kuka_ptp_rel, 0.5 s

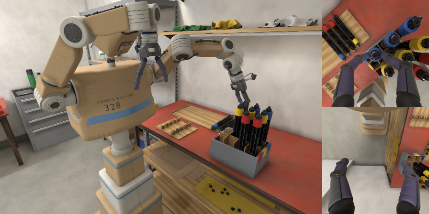R joints 154 -18 -137 56 69 96 -156, 282 32 1269, 0 0 -100, 0 100 0, 126, tips 0 -74 146, 0 74 147. L joints 126 -18 111 92 57 24 -29, 466 473 1095, 22 30 -93, 80 -60 -1, 25, tips 0 21 145, 0 -21 146. Torso joints 517. Base. Camera 815 -394 1447, -70 61 -39, 67 74 -4

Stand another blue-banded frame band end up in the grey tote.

L: PTP_REL {A1 0.07, A2 0.01, A3 -0.06, A4 0.01, A5 0.06, A6 0.05, A7 -0.04}
L: GRIP(37.0)
L: SET_thumb({thumb_x 0.0, thumb_y 30.3, thumb_z 10.0})
L: SET_index({index_x 0.0, index_y -40.7, index_z 17.8})
